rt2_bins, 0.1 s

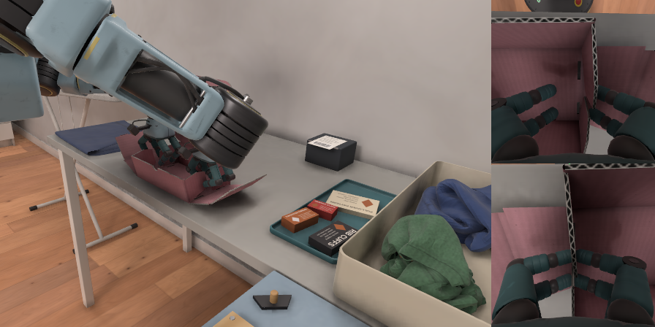R 463 -99 18, 0 0 -100, -1 100 0, 0, tips 19 -5 108, 19 8 108, -19 6 107, -19 -7 107. L 453 96 28, 0 0 -100, -2 100 0, 40, tips 19 28 112, 19 -28 112, -19 -28 113, -19 28 112. Base. Camera -69 -676 404, 70 61 -38, 67 -74 5

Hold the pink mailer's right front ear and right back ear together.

0 128 128 126 128 128 128 255 128 128 128 128 128 128 128 128 128 128 128 128 128 128 128 128 128 128 165 128 128 128 128 128 128 128 128 128 128 128 128 128 128 128
